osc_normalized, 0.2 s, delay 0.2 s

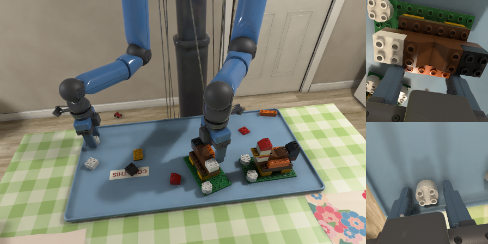R 348 -427 25, 0 0 -100, 100 -2 0, 46. L 502 -10 75, 0 0 -100, -95 -31 0, 62. Base. Camera 975 -134 674, -72 5 -69, 10 99 -4

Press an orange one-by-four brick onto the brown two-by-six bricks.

[0.000, 0.000, 0.000, 0.000, 0.000, 0.000, 0.01, 0.003, -0.003, -0.021, 0.000, 0.000, 0.000, -0.12, 0.000, 0.000, 0.000]
